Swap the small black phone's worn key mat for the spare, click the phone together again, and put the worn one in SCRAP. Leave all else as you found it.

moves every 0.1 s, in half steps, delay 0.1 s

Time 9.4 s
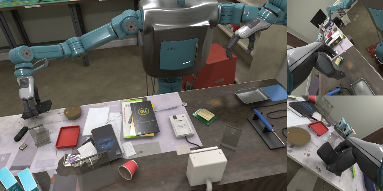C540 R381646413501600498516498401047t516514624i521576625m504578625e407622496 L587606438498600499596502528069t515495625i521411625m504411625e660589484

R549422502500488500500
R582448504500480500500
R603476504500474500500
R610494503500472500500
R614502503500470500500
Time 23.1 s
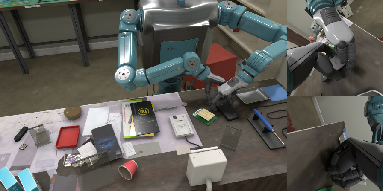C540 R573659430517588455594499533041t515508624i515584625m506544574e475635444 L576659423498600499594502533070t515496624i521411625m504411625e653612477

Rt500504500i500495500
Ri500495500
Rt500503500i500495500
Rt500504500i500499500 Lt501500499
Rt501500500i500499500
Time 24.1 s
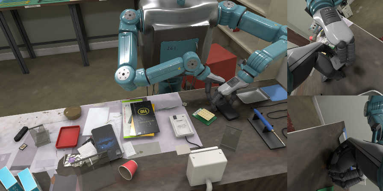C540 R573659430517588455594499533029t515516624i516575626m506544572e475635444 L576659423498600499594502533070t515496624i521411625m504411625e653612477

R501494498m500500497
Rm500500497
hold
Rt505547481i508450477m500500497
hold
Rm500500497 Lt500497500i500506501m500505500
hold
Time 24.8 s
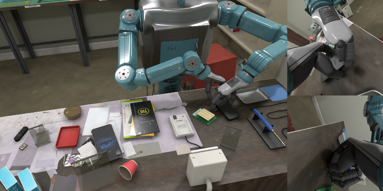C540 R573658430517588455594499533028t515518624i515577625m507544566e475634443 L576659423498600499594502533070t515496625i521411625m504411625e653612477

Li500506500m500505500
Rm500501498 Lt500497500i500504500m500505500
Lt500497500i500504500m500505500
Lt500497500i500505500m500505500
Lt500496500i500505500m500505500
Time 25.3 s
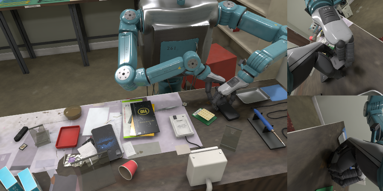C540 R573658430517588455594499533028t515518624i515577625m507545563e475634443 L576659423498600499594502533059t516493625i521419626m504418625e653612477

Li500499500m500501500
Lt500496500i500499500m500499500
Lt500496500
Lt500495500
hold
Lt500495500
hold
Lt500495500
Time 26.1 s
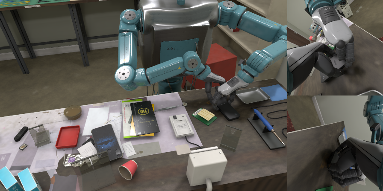C540 R573658430517588455594499533028t515518624i515578625m507545563e475634443 L576658423498600499594502533051t516485625i521419626m504419626e653612477

hold
Lt500492498i500506499m500504499
Lt502473494i499519497m500510498
Lt504457484i499530492m500517495
Lt505453481i499532491m500518495
Lt505452480i499533490m500519495
R500498500
hold
R502494501
R501492503
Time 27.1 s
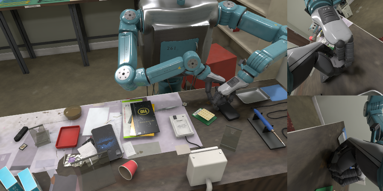C540 R573658430517588455594499533028t515518624i515577625m507545563e475634443 L576659423498600499595502533045t515481624i519421625m503421625e653612477

R501488503
R502488501
R502486501
R499490502i507457479
R500488500
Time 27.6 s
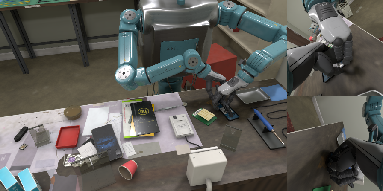C540 R573656430516588455594499533019t515524624i515571625m507545563e475633443 L576658423498600499594502533045t516481624i519421625m503421625e653612477

R500486500
R499486502
R499490502t505531484i505473486 Lt503453479i501534490
R500490500t508530485i504475487
R500490500t509531485i505474487
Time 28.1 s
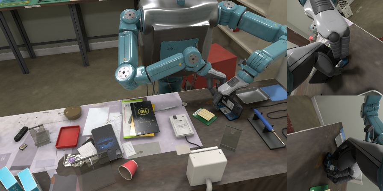C540 R573653430517588455594499533000t512537620i518552620m507545562e476632442 L576659423498600499594502533045t516481624i519421625m503422625e653612477

R500490500t511531484i505474485
R500492500t511534482i506471482
Lt502453480
Rt513536480i506471481
Rt515536479
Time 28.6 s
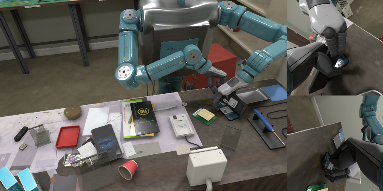C540 R573651430516588455594499533000t509538621i518550622m507545562e476631441 L576659423498600499594502533045t516481624i519421625m503421625e653612477

Rt516537479i507470480
Rt516538478i507469479
R496500503502500496500t517538477
R491498509506500494500
R482494515508502493500
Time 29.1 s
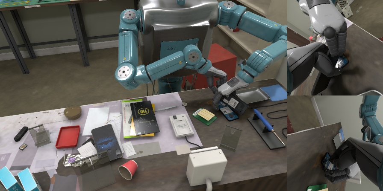C540 R573651430517588455594498533000t508538621i518550622m507545563e475631442 L576659423498600499594502533045t514481624i519422625m503421625e653612477

R473492524508502493500
R465492531506502494500
R459490537t518538476
R457488541
R456488542
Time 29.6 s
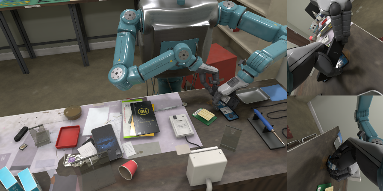C540 R566649437521589460595491531000t508538621i518550622m507545563e467634444 L576659423498600499594502533045t514481624i519422625m503421625e653612477

R451488539t519539476
R446486537502502496500
R432482520505504491500
R416478495507506483500
R406476472509508480500
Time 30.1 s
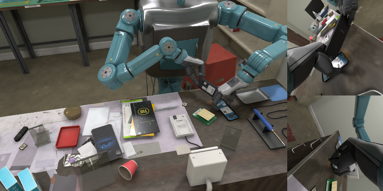C540 R551645447524589461595488530000t509538621i518550622m507545562e454634448 L576659423498600499594502533045t514481624i519422625m503421625e653612477

R402474458511510476500t520539475
R402476454513512473500
R399478456511512472500
R398482461511512472500t521539475i507470479
R402486467511512472500
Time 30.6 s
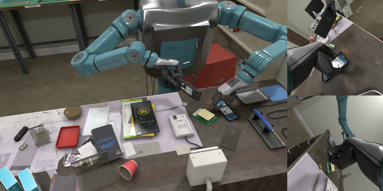C540 R526638437540585466591464519000t509538621i518550622m507545562e420626469 L576659423498600499594502533045t514481624i519422625m503421625e653612477

R411492475510512473500
R430496482510510478500
R447498489508508481500
R451500494506506485500e480446537
R457500495505506487500t507538476
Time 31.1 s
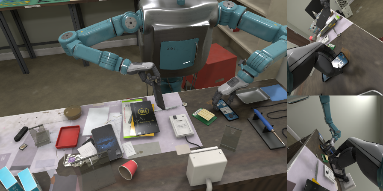C540 R507636432554578469583445507000t517537622i517552623m507545562e406611489 L576659423498600499594502533045t514481624i519422625m503421625e653612477

R472502496504504489500t490518490i504480485e491464516
R482502499504502493500t489507499i503488493e496494511
R484502500503502495500t483474517i495523513m500499512e497508514
R489502499t483475516i496518511e497504510
Rt483476514i497514508
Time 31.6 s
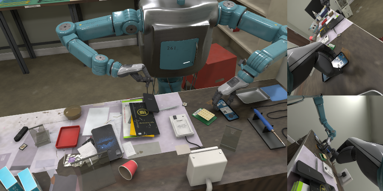C540 R498636431561573469577437501000t532564610i519538618m507544564e403603494 L576659423498600499594502533045t514481624i519422625m503421625e653612477

Ri499505503
Rt487488505
R500500500t491488504i499504501
Rt490481506i497517504
Rt491469507i496533505
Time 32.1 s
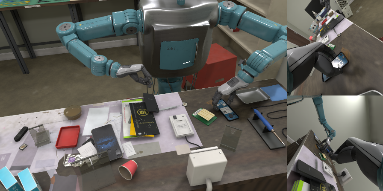C540 R497636430561573469577436501000t528552620i517548624m507544574e403603495 L576659423498600499594502533045t514481624i519422625m503421625e653612477

Rt491447504i495545502
Rt495452498i499539497
Rt497464496i499525496
Ri501514497
Rt500492498i501509497
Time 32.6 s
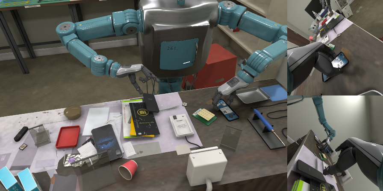C540 R497636430561573469577436501054t518499625i513594627m507544574e403603495 L576659423498600499594502533045t514481624i519422625m503421625e653612477

Rt499497499i502506498
hold
Ri501503499
Rt499509502i500498501
R501500498t499515502i500492501e501514503 L500492500
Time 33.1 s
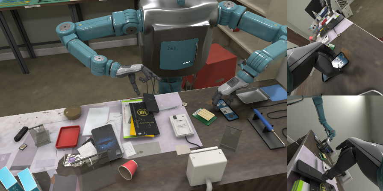C540 R497636430561573469577436501071t516487622i515602625m507544574e403603495 L576659423498600499594502533045t514481624i519422625m503421625e653612477

R507498495501498503500t500517499i500488500e505532496 L500484500
R515498494500494504500t500514494i500489498e509536484 L500480500
R517498493499494506500t500512487i500491492e509528480 L500478500
R515498492499494506500t500509486i500490484e510522478 L500478500
R524496490501492507500t500509497i500492497m500500499 L503474506500496500500
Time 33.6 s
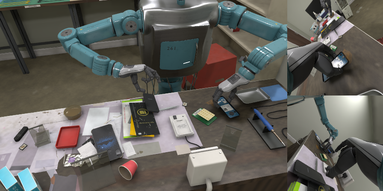C540 R500636429559575471579439504039t515510616i515585621m507544574e405610492 L576654423498600499594502533045t514481624i519422625m503421625e653610477

R535496485500486512500t500499500i500501498m499500500 L506470515498488499500
R547494480499484515500t500500497i500499495 L510470519498484499500
R557492474498480520500t501510493i502488494m500500499 L516480529498478499500
R566490470499476522500t502524490i504475491m500500497 L521492541496470498500
R575490468497474526500t500499500i500501500m501500500 L523500545496466498500
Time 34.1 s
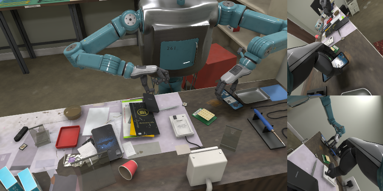C540 R510635425554581478584448514031t516515610i515578612m506544574e413621477 L578648427499600498590502544045t514481624i519422625m503421625e657606481

R576492469497474526500t500494500i500502496m500500501 L521502541496468498500
R575500470497474526500t499487501i498513498 L515508531496476498500
R574512469498474524500t500492500i499508499 L509516521498484499500
R575524468498474524500 L506514510t506453480i501533490m501519494
R576536469498474524500
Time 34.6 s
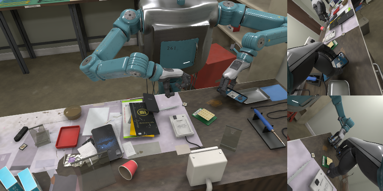C540 R531636416536593490588471538030t516516608i516578609m506544574e438624450 L583650436502600494576502565045t514481624i519422625m503421625e663606491

R575540470496474525500t500499501
R575542470496474525500
R573542471498476524500t499500500
R569540474499476522500e613462477
R553530479498482517500e592462486
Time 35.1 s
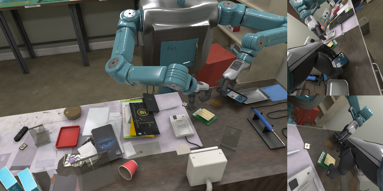C540 R550648409516599495580490559033t516514609i516580609m506544574e469619437 L584650436502600495576502565045t514481624i521422625m504421625e664606491

R538520484498488512500
R521512491499494506500
hold
hold
hold
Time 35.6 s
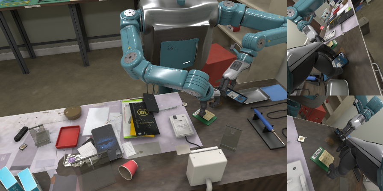C540 R557651406508600495575497566033t515514609i516580609m506544574e485613436 L583650436502600495576502565045t514481624i521422625m504421625e664606491

R501520498500500500500
R502536496
R499540497500498500500
R499530497
R500518500
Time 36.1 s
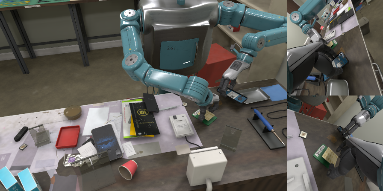C540 R557658405508600495575497567033t515514609i516580609m506544574e486615436 L584650436502600495576502565045t514481624i521422625m504421625e664606491

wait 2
R500500500
Rt501503498i501497498
Rt501505498i501495498
hold
Rt500504499i500496500
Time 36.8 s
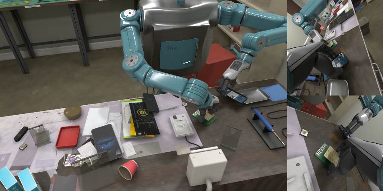C540 R557660405508600495575497567031t516515608i516579608m506544574e486617437 L584650436502600495576502565045t514481624i521422625m504421625e664606491

Rt500502500
Rt500502499i500498499
Rt500503499i500497498m500500497
hold
Ri501496499m500500497 Lt507453480
Rt501503500m500500497
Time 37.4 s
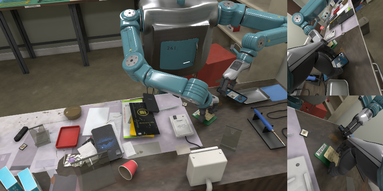C540 R557659405508600495575497567025t516519606i516575607m506544571e486616437 L583650436502600495576502565045t514481624i521422625m504421625e664606491

Rm500500497
R500498500m500500497
R500496500
R500492500m500500497
R500486500
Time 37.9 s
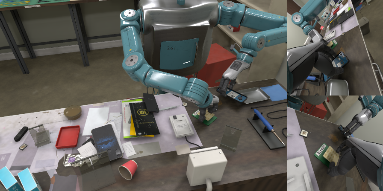C540 R557659405508600495575497567024t516520607i517574607m506544568e486616436 L583650436502600495576502565045t517482624i521422625m504422625e664606491

R500478500
R500474500
R500482500 Lt503452479
hold
hold
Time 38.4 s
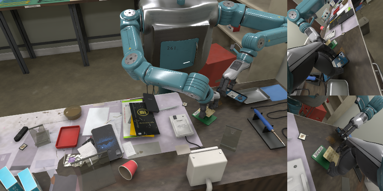C540 R557654405508600495575497567024t517520607i517574607m506544566e486614436 L583650436502600495576502565045t516482624i521422625m504421625e664606491

hold
hold
R493494496497508501500
R486488492497516501500
R480482491498524499500
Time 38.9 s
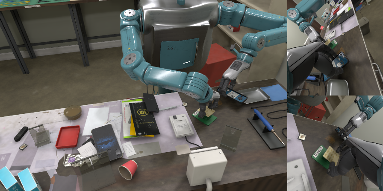C540 R556653405508599493577498564024t517520607i517574607m506544566e485614436 L584650436502600495576502565045t516481624i521422625m504421625e664606491

R474480488496530498500
R471476486496532500500e442494498
R469474485496534500500
R469474485496536500500
R469474485496536500500 L496500498
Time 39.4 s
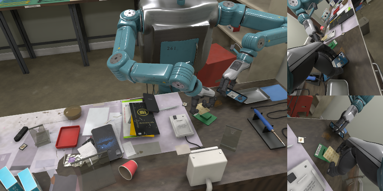C540 R549647401505599488592500539024t517520607i517574607m506544566e471614435 L584650436502600495576502565045t516481624i521422625m504421625e664606491

R469472485496536500500 L485500485
R471472486496534500500 L472502469
R469474485496534500500 L456502451
R469476485496536500500 L443500437e449502427
R469474485496536500500 L435500428e437502423
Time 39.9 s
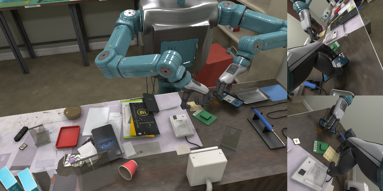C540 R540640397501598483600501508024t517520607i517574607m506544566e459611437 L576651429502600495576502565045t516481624i521422625m504421625e659608483

R469474485496536500500 L432500424498498499500e431502426
R470474484494536499500 L435502428e431502435
R470474484494536499500 L441502433
R471474486496536500500 L454502450
R471474486496534500500 L469500465
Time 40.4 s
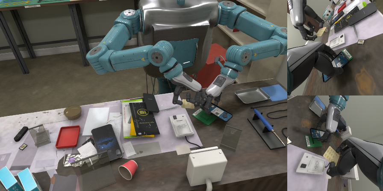C540 R532633393495598479597500474024t517520607i517574607m506544566e451607439 L559651410502600495576501565045t516481624i521422625m504421625e641608465

R469474485496534500500 L485498482
R472474485496536500500e485478503 L494500494
R474474486496534500500 L500500500
R474478488496530500500
R478482490497524501500
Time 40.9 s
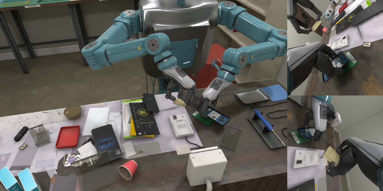C540 R525627390488597478585498448024t517520607i517574607m506544566e447603440 L556651407502600495576502565045t516481624i521422625m504421625e636608461

R486488492497516501500
R493494496500508500500
R498498499
hold
Lt503453480
L500502500
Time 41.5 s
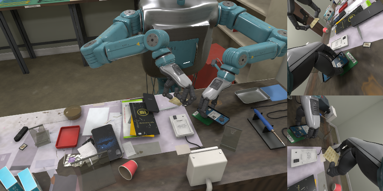C540 R521624388486597478578497437024t517520607i517574607m506544566e446601440 L556651407502600494576502565045t516481624i521422625m504421625e636608461

L498508499500496500500
L496516498500492500500
L496522498500492500500
L496522498500494500500
L498518499500496500500
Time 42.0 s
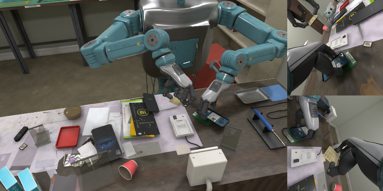C540 R522624388486596478578497437024t517520607i517574607m506544566e446601440 L556654407502600495573502569045t514481624i521422625m504421625e636610461

L500512500
hold
hold
L502514501
L502518501t506452480
L502520501
